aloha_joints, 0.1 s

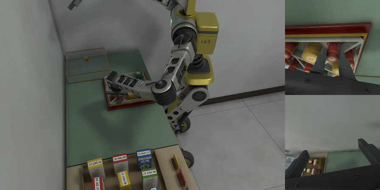R joints 112 4 -74 60 94 -56 41, 570 139 1270, 51 70 -50, 52 -71 -47, 110. L joints 67 74 -86 111 99 -62 -59, 370 257 822, -1 -41 -91, 100 0 -1, 25. Torso joints 375. Base. Camera 175 1198 1720, 6 -73 -68, -100 -7 0
[1.166, 1.288, -1.504, 1.945, 1.724, -1.074, -1.034, 0.23, 1.957, 0.071, -1.290, 1.044, 1.634, -0.978, 0.713, 1.00, 0.375, 0.000, 0.000, 0.000]

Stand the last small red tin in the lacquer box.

[1.158, 1.285, -1.507, 1.939, 1.720, -1.065, -1.039, 0.00, 1.957, 0.072, -1.290, 1.045, 1.634, -0.977, 0.714, 1.00, 0.375, 0.000, 0.000, 0.000]
